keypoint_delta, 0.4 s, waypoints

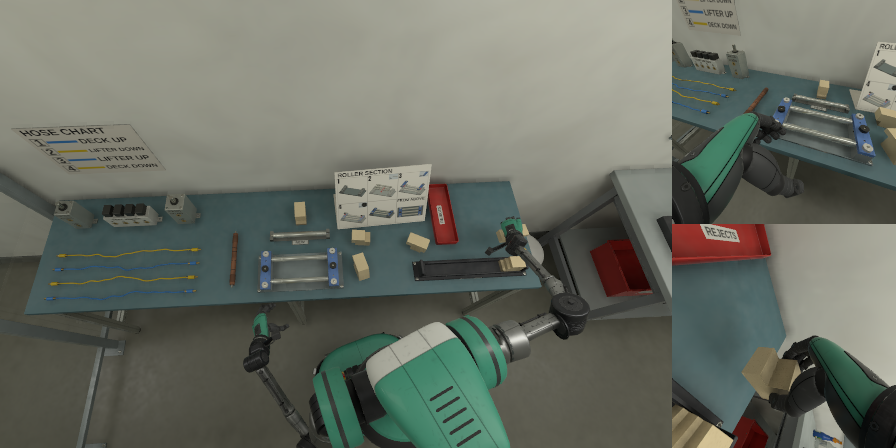R 765 1364 577, 60 79 10, -18 1 98, 44, tips 15 17 124, 21 77 125, 4 76 125, -12 76 121, -27 73 109. L -203 1319 217, 49 79 37, 61 -1 -79, 76, tips 15 -1 125, 21 -92 126, 4 -93 125, -12 -93 122, -28 -94 107. Base. Camera 1511, 1 91 41, 100 -1 0

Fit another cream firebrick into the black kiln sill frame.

R500500501497500514503500484t500530492i500486497m501491497r500495499l500501500 L500500501503500495498500503t500500500i500500500m500500500r500500500l500500500 B486580470
